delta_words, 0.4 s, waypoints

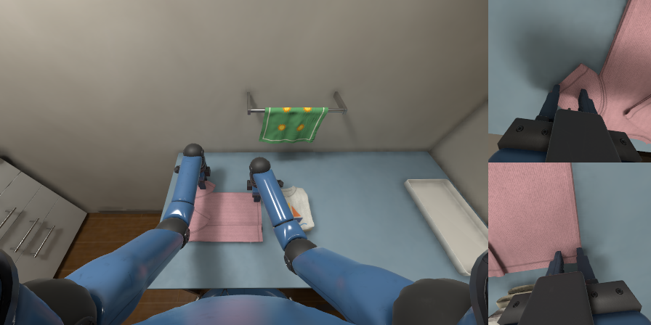R 58 786 425, 0 100 0, 0 0 100, 28. L -198 786 497, 0 100 0, 0 0 -100, 38. Base. Head 0 52. Camera 801, 0 78 62, 100 0 0

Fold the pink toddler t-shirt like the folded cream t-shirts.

R down 3 near 5 tipaway 0 close 10 L down 3 near 6 tipaway 0 close 10 B500500500 E500501
